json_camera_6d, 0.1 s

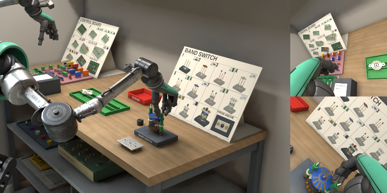R 60 58 1503, -1 94 34, 67 -24 70, 15, tips 15 32 124, 24 61 126, 6 61 125, -10 40 66, -22 39 60. L -425 -248 1824, -1 94 34, -39 31 -87, 96, tips 15 12 123, 21 -106 124, 4 -106 125, -13 -107 122, -28 -104 102. Base. Camera 1525, 1 -94 -34
{"right": {"position": [0.060, 0.058, 1.503], "rotation": [-0.742, -0.238, 0.626, 0.670, -0.245, 0.701], "gripper": 0.015, "thumb": [0.015, 0.032, 0.124], "index": [0.024, 0.061, 0.126], "middle": [0.006, 0.061, 0.125], "ring": [-0.010, 0.040, 0.066], "little": [-0.022, 0.039, 0.060]}, "left": {"position": [-0.425, -0.248, 1.824], "rotation": [0.922, 0.141, -0.360, -0.386, 0.313, -0.868], "gripper": 0.096, "thumb": [0.015, 0.012, 0.123], "index": [0.021, -0.106, 0.124], "middle": [0.004, -0.106, 0.125], "ring": [-0.013, -0.107, 0.122], "little": [-0.028, -0.104, 0.102]}, "base": [0.000, 0.000, 0.000]}

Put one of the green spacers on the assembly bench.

{"right": {"position": [0.060, 0.062, 1.505], "rotation": [-0.743, -0.238, 0.626, 0.670, -0.247, 0.701], "gripper": 0.008, "thumb": [0.015, 0.035, 0.124], "index": [0.024, 0.055, 0.126], "middle": [0.006, 0.056, 0.125], "ring": [-0.010, 0.040, 0.067], "little": [-0.021, 0.039, 0.060]}, "left": {"position": [-0.425, -0.248, 1.824], "rotation": [0.922, 0.140, -0.360, -0.386, 0.313, -0.868], "gripper": 0.096, "thumb": [0.015, 0.012, 0.123], "index": [0.021, -0.106, 0.124], "middle": [0.004, -0.106, 0.125], "ring": [-0.013, -0.107, 0.122], "little": [-0.028, -0.104, 0.102]}, "base": [0.000, 0.000, 0.000]}
